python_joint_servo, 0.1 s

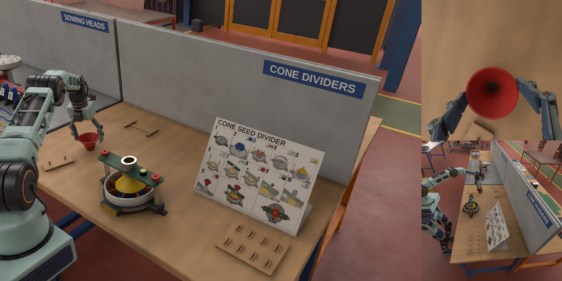R joints -40 73 3 41 -5 56 13, 591 477 911, 15 9 -98, 50 -87 -1, 99. Torso joints 449. Base. Camera -215 -677 1714, 72 46 -52, 56 -83 5
arm.servo_j([-0.701, 1.269, 0.045, 0.723, -0.087, 0.975, 0.233])
arm.gripper.move(0.099)
torso.move(0.449)
base.move(0.000, 0.000, 0.000)

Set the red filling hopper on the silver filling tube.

arm.servo_j([-0.701, 1.272, 0.045, 0.719, -0.087, 0.976, 0.233])
arm.gripper.move(0.088)
